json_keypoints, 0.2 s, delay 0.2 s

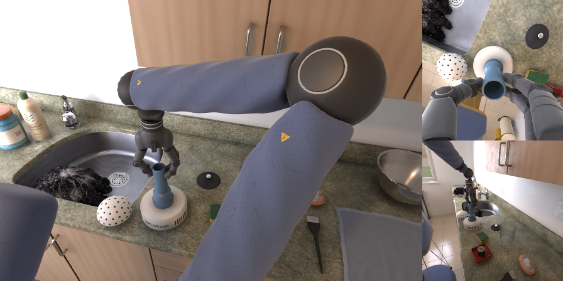R 546 -44 1129, -1 0 -100, 37 -93 0, 33, tips 0 -28 176, 15 27 178, -15 28 178. Camera -21 -344 1748, 77 17 -62, 24 -97 2
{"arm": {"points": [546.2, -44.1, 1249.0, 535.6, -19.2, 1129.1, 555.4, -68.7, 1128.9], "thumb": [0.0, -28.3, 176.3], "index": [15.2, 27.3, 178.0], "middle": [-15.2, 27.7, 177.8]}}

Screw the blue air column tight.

{"arm": {"points": [547.6, -43.2, 1248.7, 549.7, -25.1, 1128.7, 543.0, -61.7, 1128.8], "thumb": [0.0, -0.3, 164.3], "index": [15.2, 3.4, 169.9], "middle": [-15.2, 3.8, 169.7]}}
